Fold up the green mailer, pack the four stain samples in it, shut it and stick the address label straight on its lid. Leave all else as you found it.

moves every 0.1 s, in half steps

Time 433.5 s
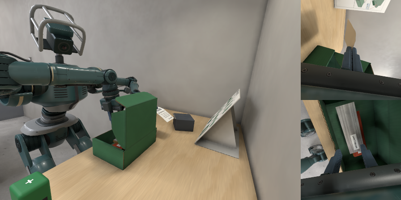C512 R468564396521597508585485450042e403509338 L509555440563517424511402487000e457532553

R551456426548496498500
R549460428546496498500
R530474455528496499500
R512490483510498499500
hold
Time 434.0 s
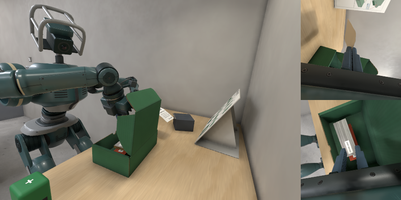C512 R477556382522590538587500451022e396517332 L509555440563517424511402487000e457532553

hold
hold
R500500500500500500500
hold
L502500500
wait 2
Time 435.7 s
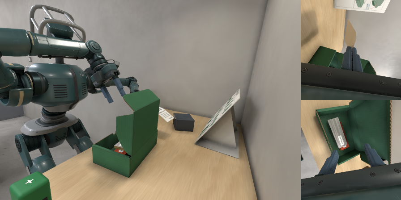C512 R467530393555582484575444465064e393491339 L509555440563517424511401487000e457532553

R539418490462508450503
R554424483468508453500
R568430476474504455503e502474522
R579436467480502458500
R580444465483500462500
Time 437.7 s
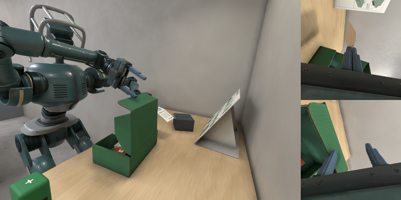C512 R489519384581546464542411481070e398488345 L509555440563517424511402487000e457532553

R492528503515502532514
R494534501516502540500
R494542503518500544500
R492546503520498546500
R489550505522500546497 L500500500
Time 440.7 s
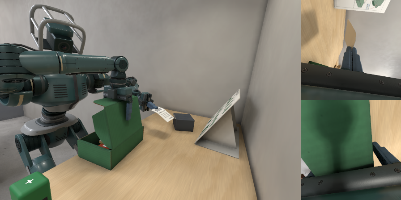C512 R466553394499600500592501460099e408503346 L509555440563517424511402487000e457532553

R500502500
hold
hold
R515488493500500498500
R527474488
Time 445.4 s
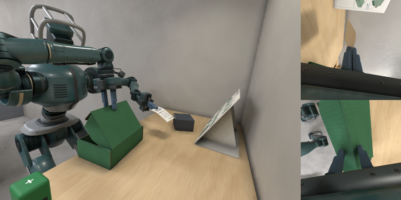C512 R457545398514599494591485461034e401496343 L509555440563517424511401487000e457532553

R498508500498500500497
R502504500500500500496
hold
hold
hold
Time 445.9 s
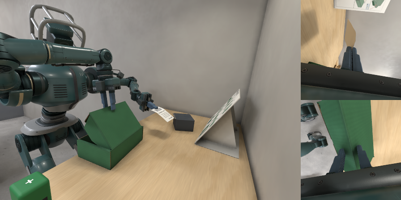C512 R457546398515599494591484461030e401496343 L509555440563517424511402487000e457532553

R496512502497500494505
R492524503493500487512
R492528503494500483500
R492528501493500485503
R494532501495500487500
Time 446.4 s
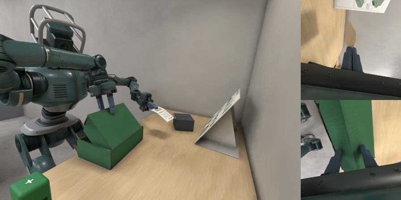C512 R454552399525596489588472462046e400496342 L509555440563517424511402487000e457532553

R496534502495500489500
R496534502495500489500
R494532501493500487497
R494528503494500483505e500496502
R494524503494500481509
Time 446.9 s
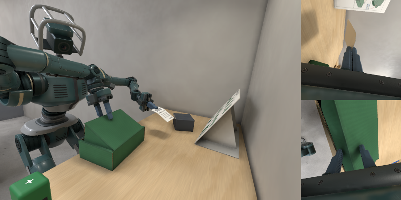C512 R453559400537591484584459463041e400498341 L509555440563517424511402487000e457532553

R496514502495500487500
hold
hold
hold
hold
R504514496495500489496
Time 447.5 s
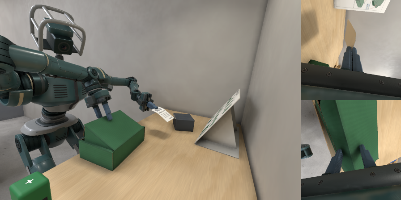C512 R453560400542589482582455464042e400497342 L509555440563517424511402487000e457532553

R504526496490500481500
R502534496492500483500
R504538496497500492515
R500540498501500506500
R494538499506500519521
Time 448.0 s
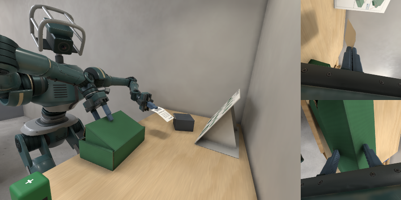C512 R452564400551583478576444467064e402497343 L509555440563517424511401487000e457532553

R488532501510500527500
R492518503510500525505
R487516505510500525500
R487520507512500523497
R489524505510500521500
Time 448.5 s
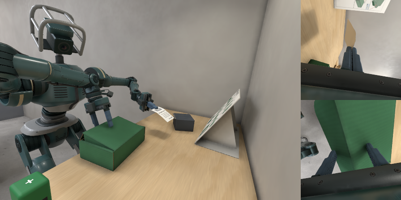C512 R449570401532594486586466462071e402502341 L509555440563517424511402487000e457532553

R492524503508500519500
R496522502505500513500
R498518502503500508500
R498518500501500506500
R498520500501500506500
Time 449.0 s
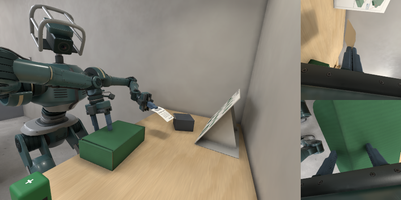C512 R449573401525596489588473461071e403505340 L509555440563517424511401487000e457532553

R498520500501500506503
hold
hold
hold
hold
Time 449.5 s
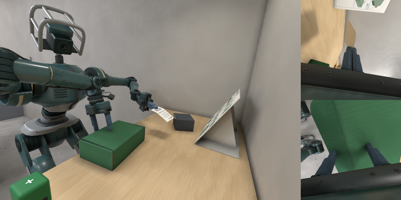C512 R448573401525596489588473461074e403505341 L509555440563517424511401487000e457532553

hold
R502504500
R502490500
R506474499503500508500
R506460499505500513493
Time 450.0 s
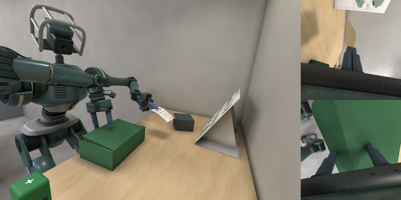C512 R449569401521597491589477461074e403504341 L509555440563517424511402487000e457532553

R508454497508500517500
R510454497510500521500
R513456495510500523500e503488508
R513460495510500523500
R514466495508500521500
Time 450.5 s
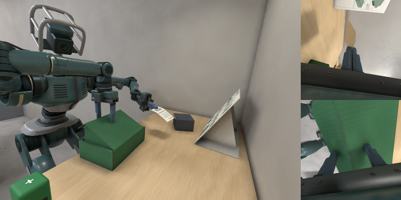C512 R452558400501600500592499460067e403502342 L509555440563517424511402487000e457532553

R517468494508500521500
R517470494508500521500
R515472493508500519500
R508482497505500511500
hold
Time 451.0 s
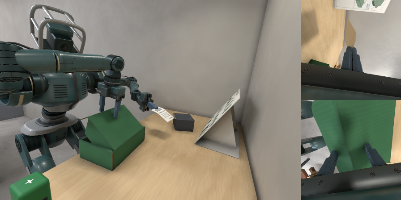C512 R455551399487599506591515460067e406502345 L509555440563517424511402487000e457532553

hold
hold
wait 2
R502504498497500494493
R502506498495500487490
R502506498493500485500
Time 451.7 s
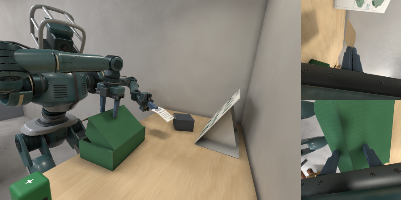C512 R455552399491600504591510460057e406501344 L509555440563517424511402487000e457532553

R504506498494500483493
R506506497492498481500
R506504497492500479496
R506504497492500481500
R506504497492500481494
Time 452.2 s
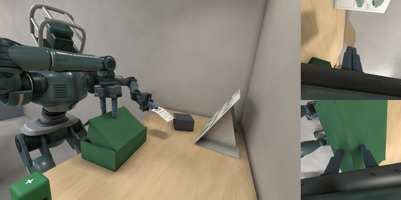C512 R456553398507600497591492460047e403499343 L509555440563517424511402487000e457532553

R506504497492500483500
R506502499494500483496
R506502499494500483500
R504502498495500486500
R502502498497500492500
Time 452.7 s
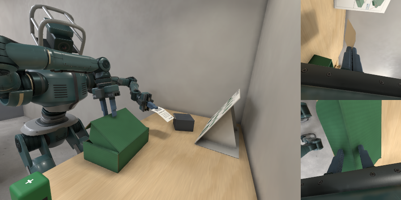C512 R458554397522597491589476461037e401498342 L509555440563517424511402487000e457532553

hold
hold
R500498500505500514511
R498496500511500529524
R498496502515500536500
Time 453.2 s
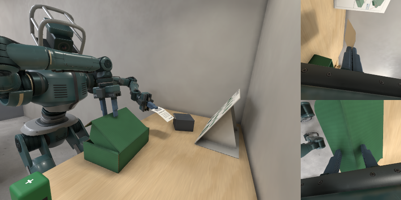C512 R458553397514599494591485461052e402499342 L509555440563517424511402487000e457532553

R496496502515498534530
R494500503512498525500
R492504503506500517529
R492506503503500508500
R492506503502500502518e498496500
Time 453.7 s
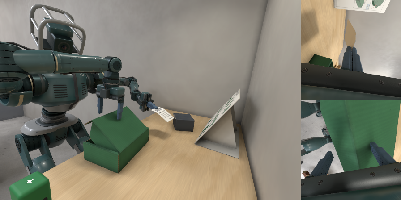C512 R456553398494600503592507461097e405502344 L509555440563517424511402487000e457532553

R492508503498500496500
R494508503495500489504
R496510502493500485500
R500510500494500483500
R500510500492500481500
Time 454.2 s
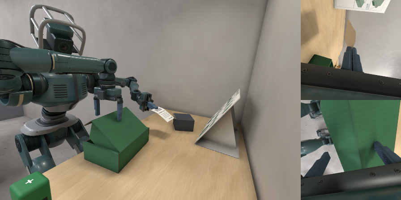C512 R455556399503600499592497461109e403500343 L509555440563517424511402487000e457532553

R500510500494500483500
R500506500497500490500
R500502498498500496500
hold
hold
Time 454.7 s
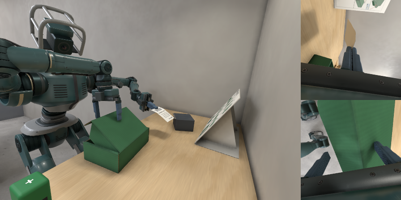C512 R455557398512599495591487461109e402500342 L509555440563517424511402487000e457532553

R504504498497500494490
R508506497495500487483
R510506497494500483500
R508506497492500481489
R508506497490500477500
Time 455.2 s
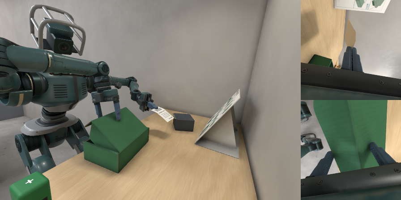C512 R457558398523597490589475462089e401499342 L509555440563517424511402487000e457532553

R508510497490500477490
R511510495490500475490
R506514497488500475490
R511508495487500471497
R513506495487500467496
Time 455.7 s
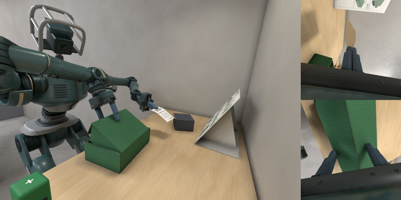C512 R459560397545587480580450466076e401497342 L509555440563517424511402487000e457532553

R513506495487500467500e505492509
R511504495487500469491e509492513
R511502495487500471500
R511502495489500471493
R511502495489500471500
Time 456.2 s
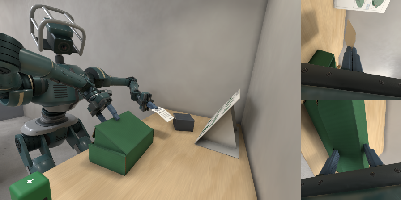C512 R462561395568568471562426473058e403497345 L509555440563517424511402487000e457532553

R510502497488500473500
R506502499492500481500
hold
hold
hold
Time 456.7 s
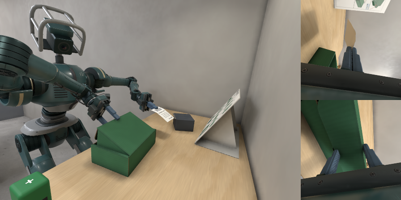C512 R463561395576556467551417478058e406498347 L509555440563517424511402487000e457532553

R506502499506498519507
R510502497515498536511
R513502495518498544500
R511504495518498544510
R513506495518500544500
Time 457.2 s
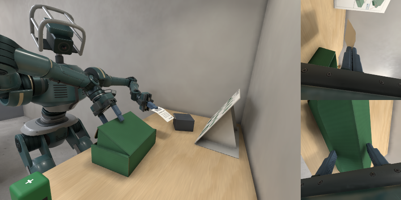C512 R465562394557578476572438470078e402497343 L509555440563517424511402487000e457532553

R514508495518500544511
R516506495518500542500
R517508494517500538511
R517508494515500536500
R517508494513500531500
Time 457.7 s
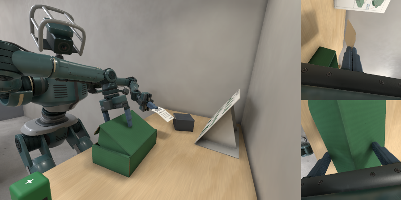C512 R469563392526596490589472463101e404501343 L509555440563517424511402487000e457532553

R511512495510500527500
R509516495508500523490
R506510497506500517500
R504498498503500510489
R504498498
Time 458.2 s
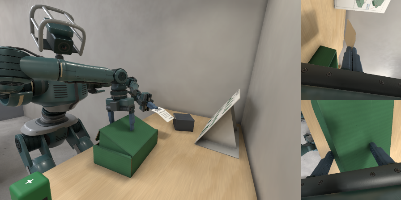C512 R472564391510599496592489462088e408505346 L509555440563517424511402487000e457532553

R504500498500500502496
R504502498
R504502498500500502496
R504502496
R504502496
